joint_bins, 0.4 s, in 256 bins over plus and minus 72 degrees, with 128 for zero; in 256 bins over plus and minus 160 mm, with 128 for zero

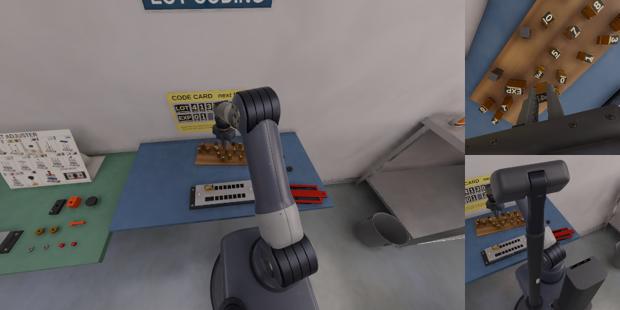R joints -13 51 66 0 63 53, 598 125 97, 0 0 -100, -64 -77 0, 15. Torso joints 542. Base. Head -6 50. Camera 18 146 713, 63 -7 -77, -11 -99 0

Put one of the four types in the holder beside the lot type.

120 111 157 128 115 53 0 128 128 128 128 128 128
